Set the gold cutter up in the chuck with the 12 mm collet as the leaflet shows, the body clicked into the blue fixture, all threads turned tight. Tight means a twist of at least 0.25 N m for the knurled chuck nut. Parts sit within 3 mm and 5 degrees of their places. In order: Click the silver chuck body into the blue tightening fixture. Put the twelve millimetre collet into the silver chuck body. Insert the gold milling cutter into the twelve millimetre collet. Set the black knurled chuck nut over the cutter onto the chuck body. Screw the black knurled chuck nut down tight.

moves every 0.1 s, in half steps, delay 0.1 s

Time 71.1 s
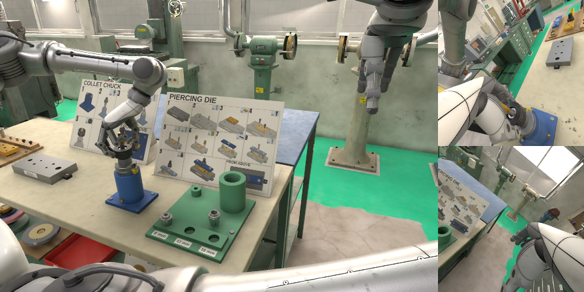C526 R562537372500600500541500591104t509490633i525612635m507613635r489613631e560538281 L428592437500600499588500548047t513482634i527419636m507419636r489454560e371526425

L497500500500462500500t500500499i500499500e503500500
L497498500500452500500t500501500i500497500m500498500
L496498498500428500500t499505500i500493500m500494500r500501503e486498500
L496498498500402500500t499504500i499493499m500495499r500501506
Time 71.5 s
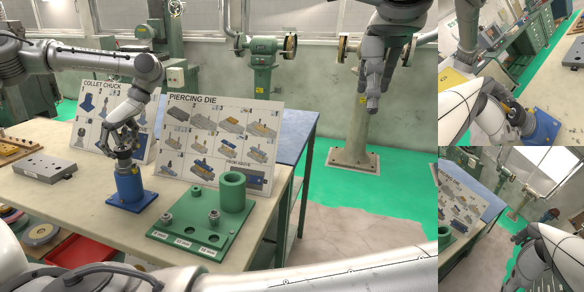C526 R562537372500600500541500591104t509490633i525612635m507613635r489613631e560538281 L428592437500600500571500570049t513482634i527417635m507417636r489454560e371525425

L496498501499388498500i499497500r500501506e450492499
L496498501499384498500r500501506
L497498500500384497500t500499500i500502500r500501505e404522507
L496498498499384498500i500501500r500501504e384540507
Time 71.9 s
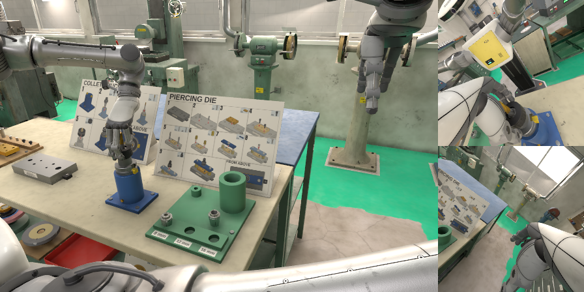C526 R562537372500600500541500591104t509490633i525612635m507613635r489613631e560538281 L429592437499600501489499599057t513486634i526413635m507413635r489456569e355524424

L494498499499384498500
L494498499500384497500
L498496497500384497500e411460455
L498496497500386497500
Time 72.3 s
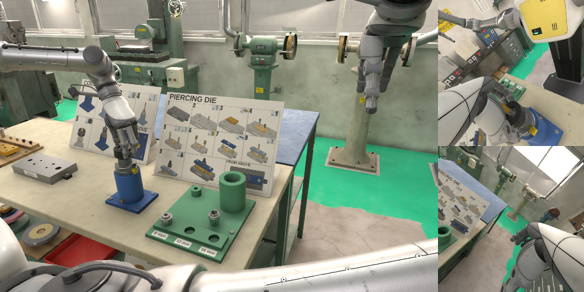C526 R562537372500600500541500591104t509490633i525612635m507613635r489613631e560538281 L428592438498600500419499559056t513485634i526413635m507413635r489456571e334523419

L497496500502392496500e454430439
L497498500502400496500
L498498497502418496500e521398433
L498498494503444498500
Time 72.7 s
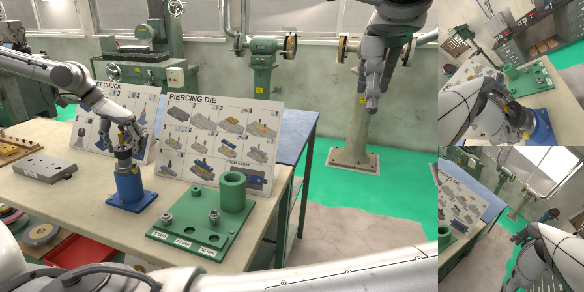C526 R562537372500600500541500591104t509490633i525612635m507613635r489613631e560538281 L428592438499600499400499493056t513485634i526413635m507413635r489456571e330506406

L498496497503464498500e546428455
L496498498502470499500e550440459
L496500501501472502500e541456468
L494498499501472502500e513484488
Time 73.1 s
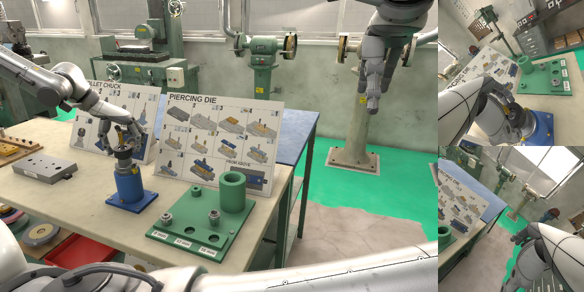C526 R562537372500600500541500591104t509490633i525612635m507613635r489613631e560538281 L428592438500600499405500469056t513485634i526413635m507413635r489456571e339492397

L495500496500472500500e483512507
L497500495502470499500
L498502497502452499500e456558539
L499500498502420499500e462574554
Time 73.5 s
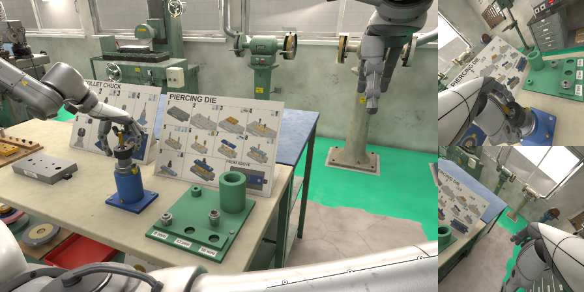C526 R562537372500600500541500591104t509490633i525612635m507613635r489613631e560538281 L428592437499600500413499451056t513485634i526413635m507413635r489456571e335495398

L497496502500394497500e506552550
L498496501500384497500
L500498497500384500500
L502498496501384502500e633452491
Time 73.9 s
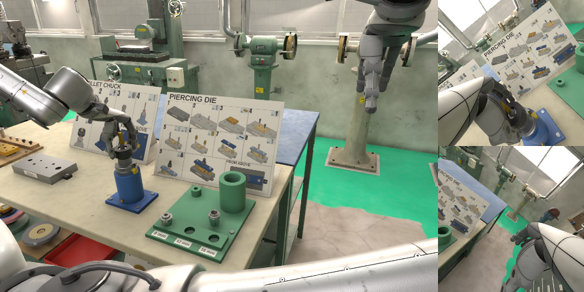C526 R562537372500600500541500591104t509490633i525612635m507613635r489613631e560538281 L428592438501600499469499405056t513485634i526413635m507413635r489456571e335503407

L500498497501384504500
L496498498501384504500e640466479
L496498498500384503500
L498498497500384503500
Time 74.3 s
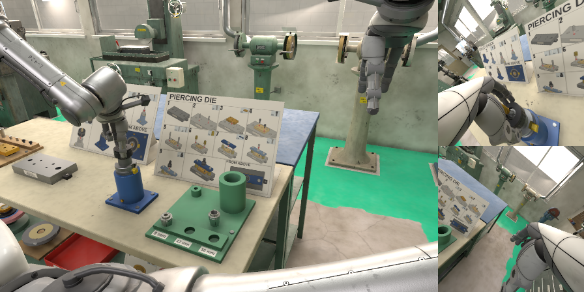C526 R562537372500600500541500591104t509490633i525612635m507613635r489613631e560538281 L428592438502600500558499419056t513485634i526413635m507413635r489456571e366494404

L499500496500398503500t501497500i500504500m500503500
L499500496500424503500t501495500i500505500m500505500e573510495
L497500495498454501500i500505500
L497498495498480501500t500501500i500505500m500505500
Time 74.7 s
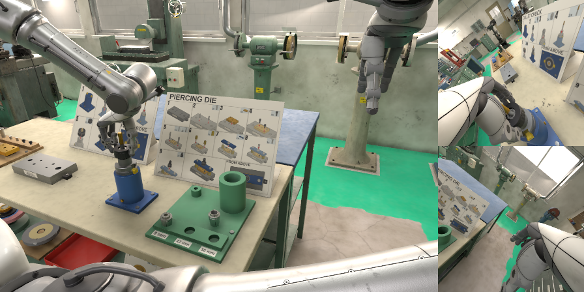C526 R562537372500600500541500591104t509490633i525612635m507613635r489613631e560538281 L428592438501600501592500460050t513482634i526417635m507416635r489456571e378495403

L498498497498494501500i500505500m500505500
Li500505500
Lt500496500i499502500m500501500
L499498498500514500500t501484498i499507499m500506498r500500498
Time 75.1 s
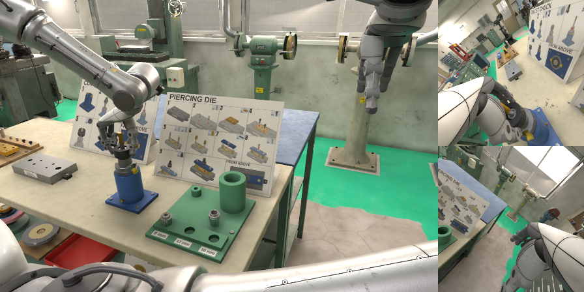C526 R562537372500600500541500591104t509490633i525612635m507613635r489613631e560538281 L428592437500600500594500465047t513484634i526420636m507420635r489456571e381496402

L499498498500538500500t502474495i498512497m499511496r500500497
L497500500500568500500t502472494i498515497m499513496r500500497
L497498500499594498500t502472493i498517496m500515495r500500497
L497498500499610498500t502472493m500514496r500500497e407498510
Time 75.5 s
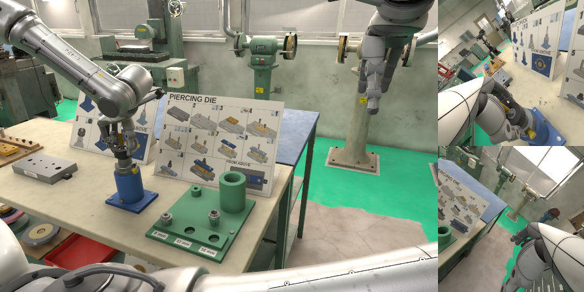C526 R562537372500600500541500591104t509490633i525612635m507613635r489613631e560538281 L428592438499600500570500428043t514480634i525421635m506421635r489456567e372495403

L497498500500616497500t502472493r500500497
L499498498500616497500t502471493i499515497r500500497
L499498498500616497500t502471493r500499497e371540519
L498498497499616498500t502472493r500499497
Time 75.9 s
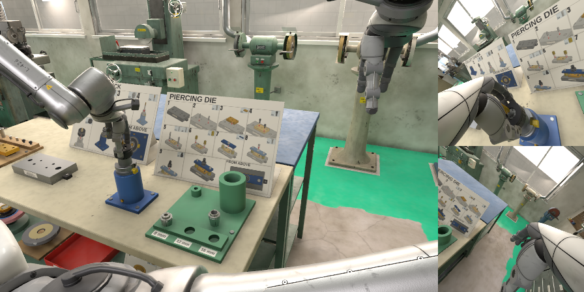C526 R562537372500600500541500591104t509490633i525612635m507613635r489613631e560538281 L428592438499600500494500400043t513480634i526421635m506421635r489456564e347499406

L498498497499616498500t501471493
L498500497498610497500t501472493r500499498
L496498498499602496500t501472493e424544500
L496500498498594497500t501472493r499499499
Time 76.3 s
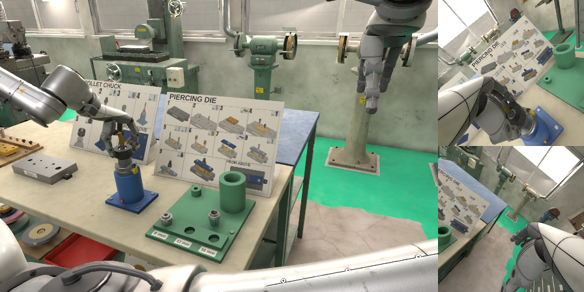C526 R562537372500600500541500591104t509490633i525612635m507613635r489613631e560538281 L428592438499600500425499434043t514480634i526421636m506421635r489454561e327508407

L497500500499584498500t501472493e486512500
L497498500499576498500t501472493i498516496e490530517
L497498500499572498500t501472493r500499500e487564537
L497500500497580500500t501472493e492592555
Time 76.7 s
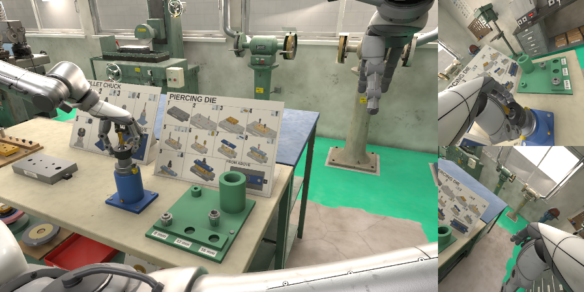C526 R562537372500600500541500591104t509490633i525612635m507613635r489613631e560538281 L428592438499600501401500485043t514480634i526421635m506421635r488454560e323515409

L497498500498592501500t501472493e511596561
L497498500497604500500t500472493
L499498498497610500500t500472493
L499498498497614500500t500472493e587552553
